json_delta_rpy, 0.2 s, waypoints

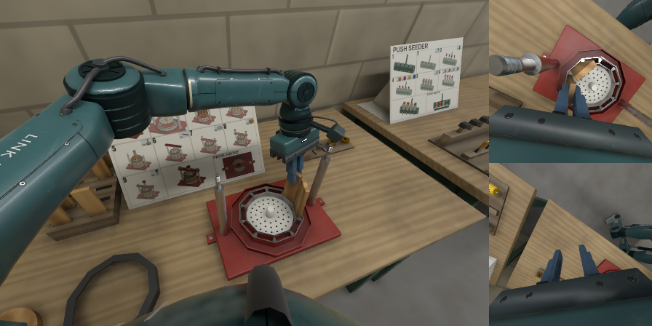R 455 -493 284, 0 0 -100, -95 31 0, 33. L 465 -89 128, -15 -14 -98, -68 73 0, 9. Base. Head 5 43. Camera 112 6 493, 73 6 -68, 8 -100 0

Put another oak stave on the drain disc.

{"right": {"position": {"x": 0.1, "y": 0.1, "z": 0.0}}, "left": {"position": {"x": 0.4, "y": 0.4, "z": -0.8}, "rotation": {"roll": -0.2, "pitch": 0.2, "yaw": 0.0}, "grip": 0.00}}
